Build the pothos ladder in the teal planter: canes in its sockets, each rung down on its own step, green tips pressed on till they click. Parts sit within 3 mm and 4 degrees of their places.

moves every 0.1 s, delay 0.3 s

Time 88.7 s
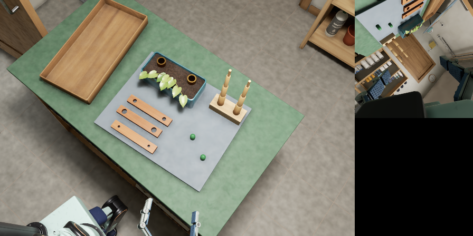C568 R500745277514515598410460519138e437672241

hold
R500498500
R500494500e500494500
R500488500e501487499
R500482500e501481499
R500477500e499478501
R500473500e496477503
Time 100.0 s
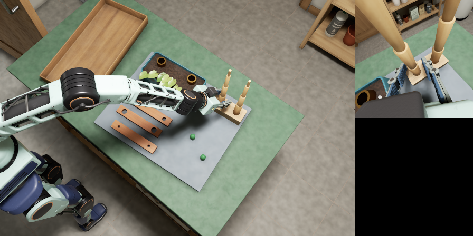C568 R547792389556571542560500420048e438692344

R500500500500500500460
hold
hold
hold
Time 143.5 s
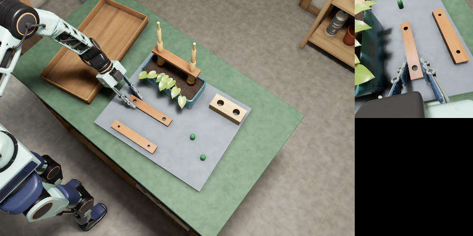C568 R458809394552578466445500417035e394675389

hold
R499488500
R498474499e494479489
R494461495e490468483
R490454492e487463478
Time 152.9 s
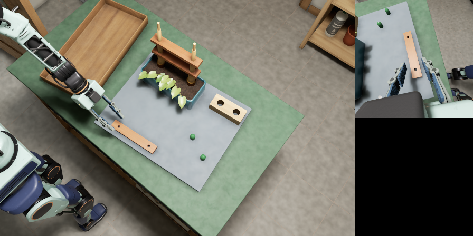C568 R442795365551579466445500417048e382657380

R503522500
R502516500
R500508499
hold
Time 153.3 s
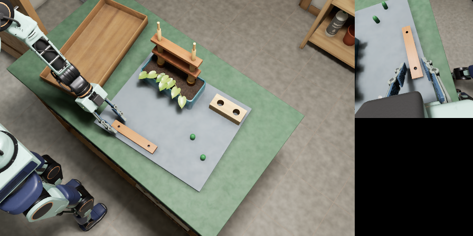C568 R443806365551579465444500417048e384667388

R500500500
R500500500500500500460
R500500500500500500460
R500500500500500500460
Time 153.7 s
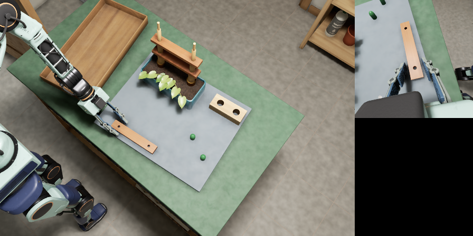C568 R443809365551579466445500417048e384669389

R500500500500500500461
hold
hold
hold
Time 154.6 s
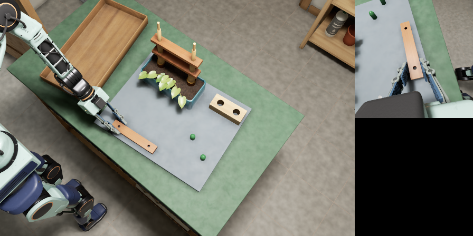C568 R443807366551579466445500417035e384667388

R516461524499501500500
R518459526500502500500
R518459527500503500500
R519459527500503500500
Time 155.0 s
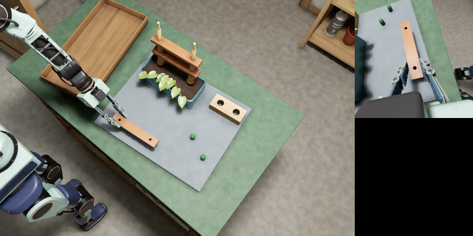C568 R447794371551579466445500417035e385655377

R519459528500503500500
R519459528500502499500
R518460527500502499500
R518459527
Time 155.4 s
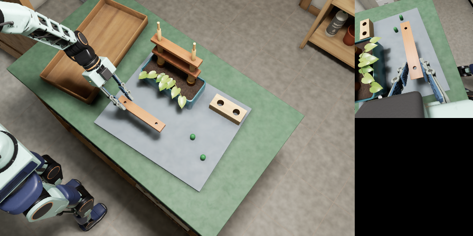C568 R455776383549579464441500419035e387649368

R518458527e499499500
R518458527
R517458526499498499500
R517458525499497499500
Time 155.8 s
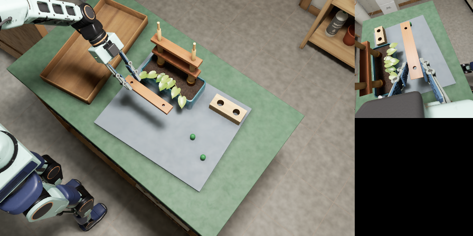C568 R463758394548579463439500421035e387647366

R518457526500497499500
R518458526500498500500
R518458526500498500500
R517458526
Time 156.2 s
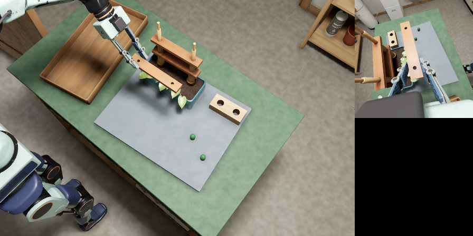C568 R471737407550579464441500419035e388648366

R517458527
R517459527
R517464524
R514471520
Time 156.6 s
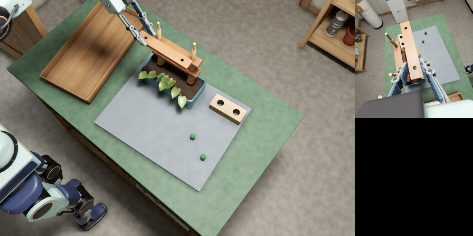C568 R477720417549579465443499418035e393654371

R509485514
R505499508
R503504504
hold
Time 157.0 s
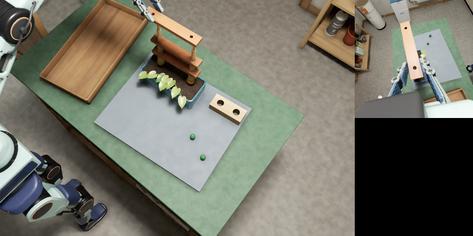C568 R484706426549580465443500418035e399668381

hold
hold
R502512502
R503524504
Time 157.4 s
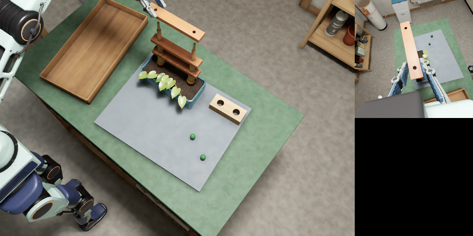C568 R485707427550579465443500418035e400670382

R504529504
R502524503
R501518502
R500512501
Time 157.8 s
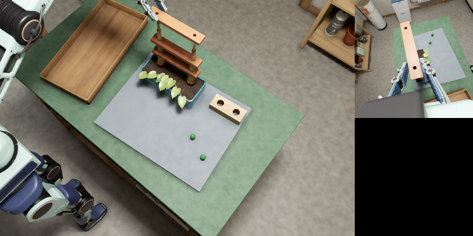C568 R486715429550579464443500418035e400671382

R500509500e497498501
R500508500
R499505500
hold
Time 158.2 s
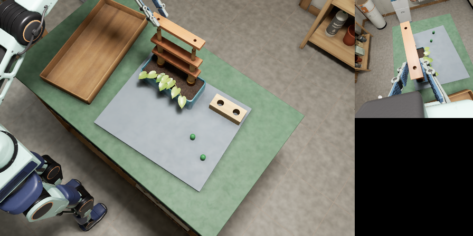C568 R486721429550579465443500418035e400671382

R500499500
hold
hold
R501510499
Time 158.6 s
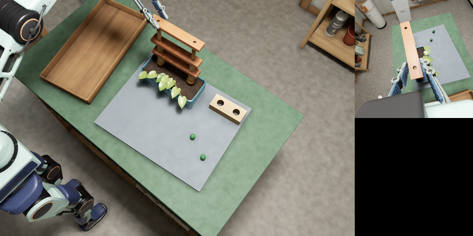C568 R486723429550579465443500418035e400671382

R500519499
R500521500
R500515501
R500508500
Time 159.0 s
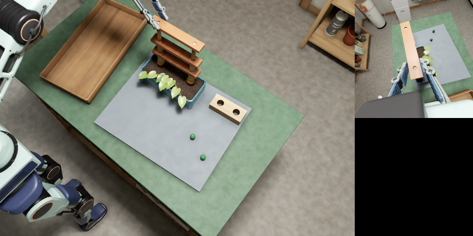C568 R486728429550579464443500418035e400671382

hold
hold
hold
R500501501500500500513
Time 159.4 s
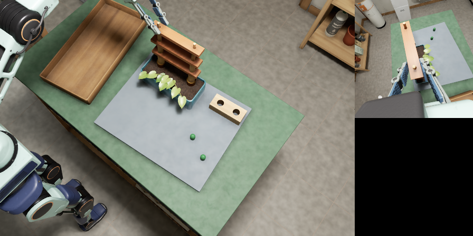C568 R486731429550579465443500418035e400671382

hold
hold
hold
hold
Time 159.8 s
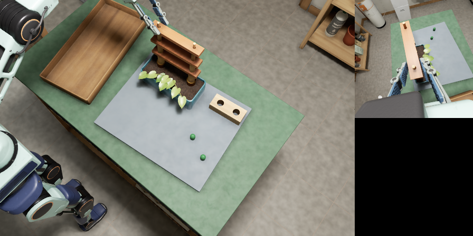C568 R486731429550579465443500418048e400671382

hold
R492494505
R483487511
R475482515500499500500
R473483512500498500500
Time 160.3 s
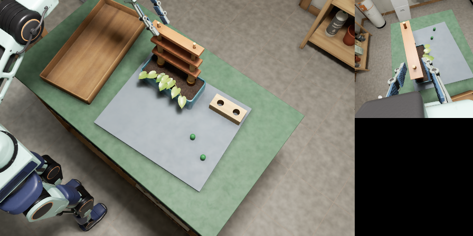C568 R484729431550579465443500418048e399671383

R470489499500496500500
R467497485499494499500e473457477
R471505473499492498500e472455470
R480516464499490498500e476458464
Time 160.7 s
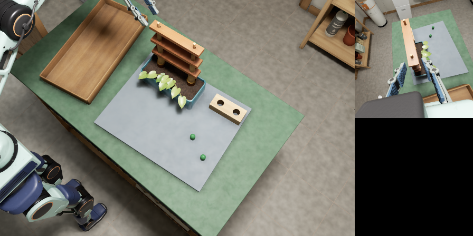C568 R473724434552579467446500416048e393664381

R495526457498488498500
R507531456498486497500
R515533459498485497500
R520532462498485496500
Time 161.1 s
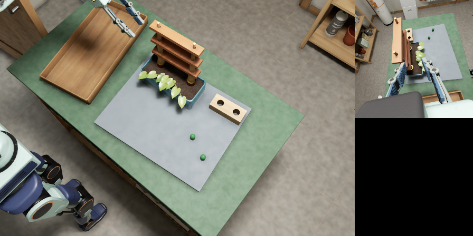C568 R466732417561575475462501408048e382646367

R524532463499485496500
R525531464499485497500
R525530464500487499500
R527530465500488500500
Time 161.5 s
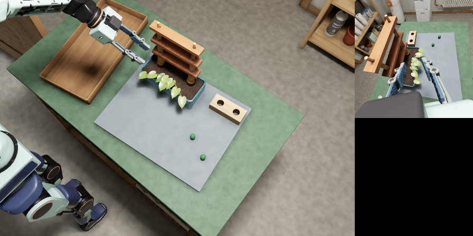C568 R474744403570571487481500402048e381640358

R528530465500490501500
R528529465500492502500
R528528465500493503500
R529529464500494504500
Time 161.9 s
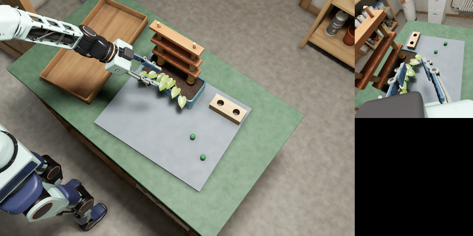C568 R485757387571570499499500400048e387642356

R530529465500494504500
R530528467500494503500
R530529467500494502500
R529530468501493501500
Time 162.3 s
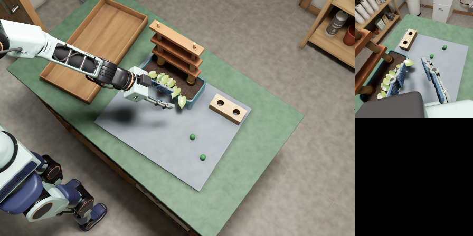C568 R497770372567574505508500400048e402647350

R528531472501494500500
R526532476501495499500
R520531484500496499500
R512524492
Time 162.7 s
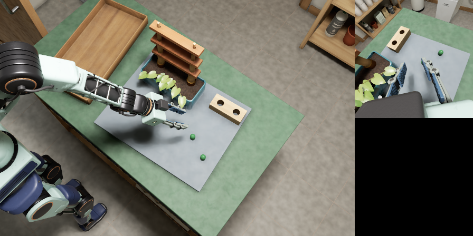C568 R509783358564576511517500401048e420656333

R506515498
hold
R501501500
hold
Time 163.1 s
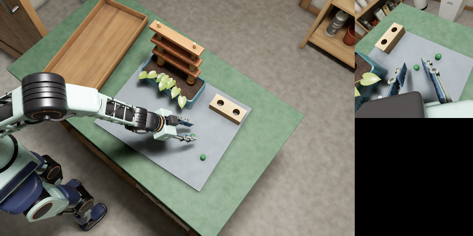C568 R515794353564576513520500402048e429666326

hold
R501509500
R503519501
R504525501e513521495
R504525501
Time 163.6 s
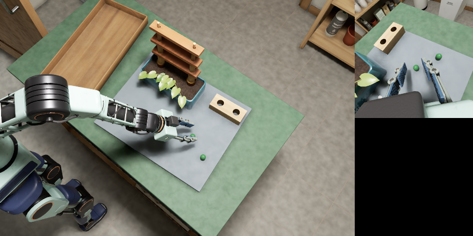C568 R515795353565575513520500402048e430667326

R503522501
R503516501
R501509500
hold
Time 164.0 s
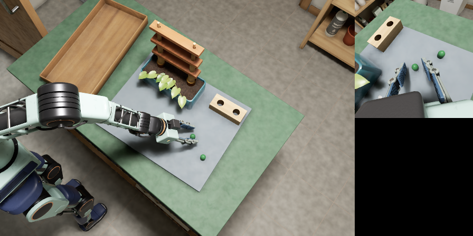C568 R517805353564576513520500402048e435676325

hold
R500500500500500500460
R500500500500500500460
R500500500500500500460
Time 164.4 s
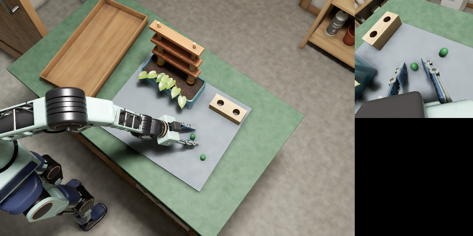C568 R517809353565575513520500402048e436678325

R500500500500500500461
hold
hold
hold
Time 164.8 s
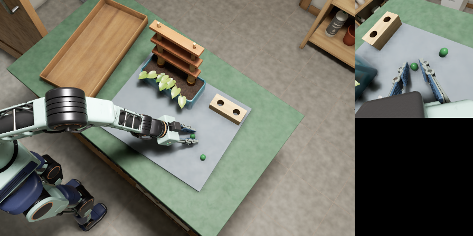C568 R517809353565575513520500402022e436678325

hold
R500487500
R500473501500499500500
R498460505500497501500
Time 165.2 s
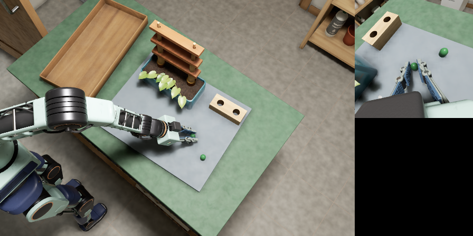C568 R517809353565575513520500402021e436678325

R495453510500496501500
R494450516500495500500
R492451520500493500500
R492452522500492501500
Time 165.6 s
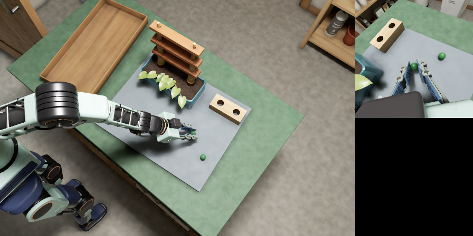C568 R517796355564575515523500403021e429666325

R493450521500491501500
R493451521500491500500
R492451523500491500500
R491453526500491500500
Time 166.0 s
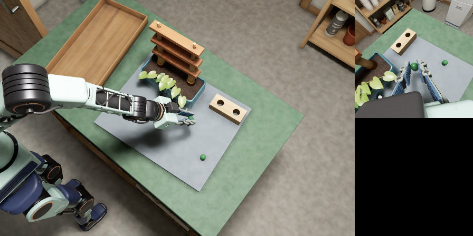C568 R513772364561576522534500406021e417652327

R490455528500491500500
R489458529500492500500
R486459533501493501500
R485463535501494500500
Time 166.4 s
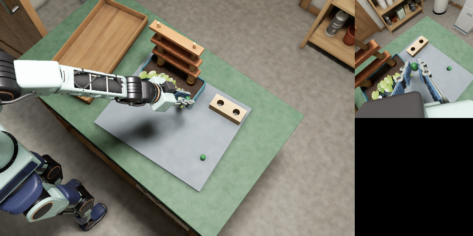C568 R510753373558576529545499411021e405643328

R484467537500494500500
R483469541500495500500
R482471542500496499500
R481474543500497499500
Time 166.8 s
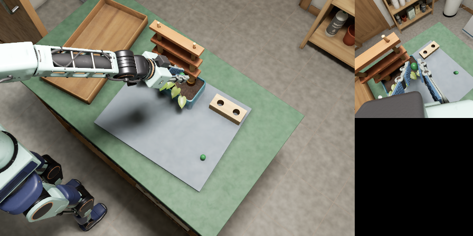C568 R504736388555576535554500416021e395638332

R480477543501497500500
R480478545501496500500
R480480545500496500500
R481483542500496500500
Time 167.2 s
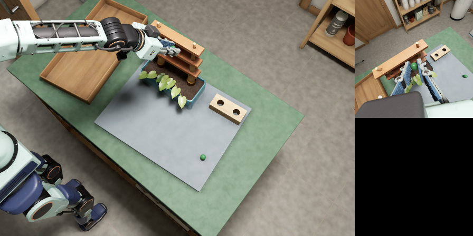C568 R495724406553576538559500419021e388636339

R484489535501497499500
R490498522501498499500
R495505511
R499506504
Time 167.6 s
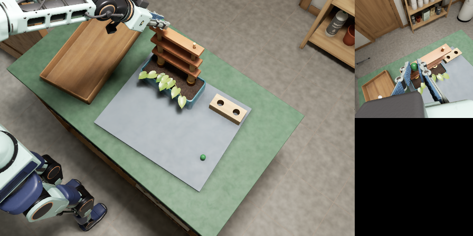C568 R487716425551576541563500423021e385637345

hold
hold
hold
R500506498
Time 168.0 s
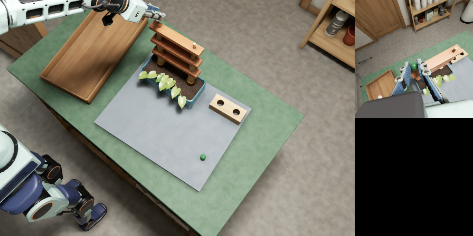C568 R485717429551575542564500423021e385637346

R500511496
R501511497
R501509498
R500508499
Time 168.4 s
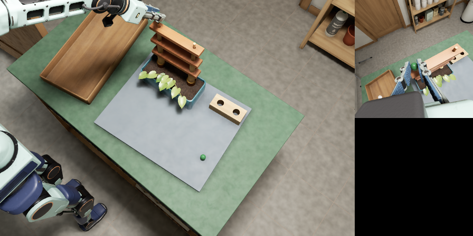C568 R485720429551575543564500423021e386637346

R500508500
R500509500
R500512500
R500513500
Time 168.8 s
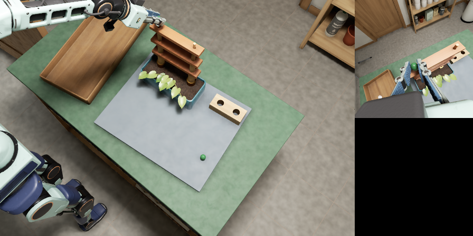C568 R485722428551575543564500423021e386638346

R499514499
hold
R501512500
hold
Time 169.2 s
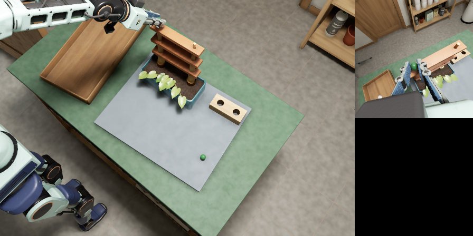C568 R485724428552574543564500423021e387638347

hold
R500505500499500501527
R500501500
hold
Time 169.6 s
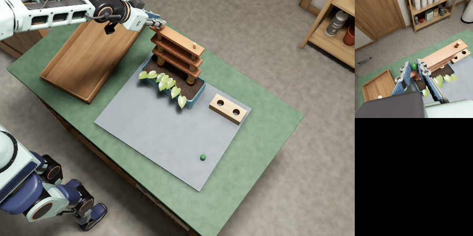C568 R485725428552574543564500423021e387638347

hold
hold
R500500500
hold
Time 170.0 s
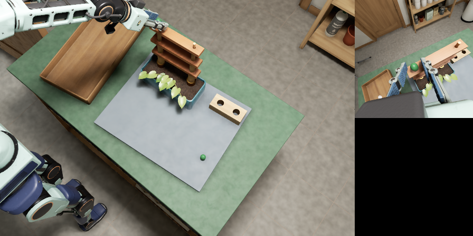C568 R485725428551575543564500423048e387638347

hold
R494490495
R488481489
R484475484
R485477480500501500500
R491487469499503501500
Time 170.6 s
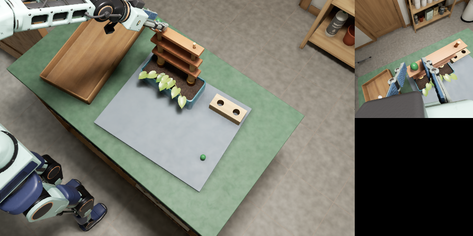C568 R484723427551575543564500423048e384636344

R499499458499505501500
R507511452500507500500
R512520453500508500500
R515525456500509501500
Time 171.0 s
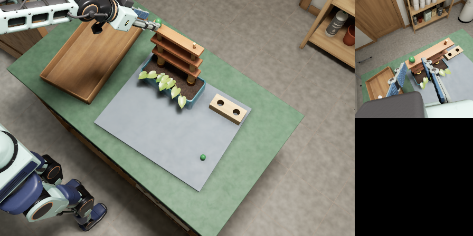C568 R478715416552575541562500421048e376632336

R518529457499509501500
R521532458499510501500
R522533462500510500500
R523535465500510500500
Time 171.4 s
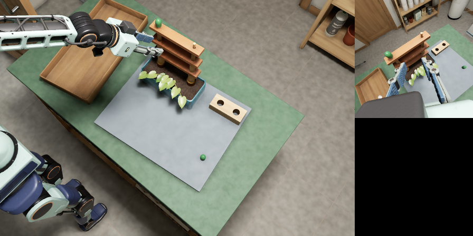C568 R484724395557575535552500414048e377632333

R524536466499510500500
R524538467499510500500
R524539469500510500500
R524539468500509500500
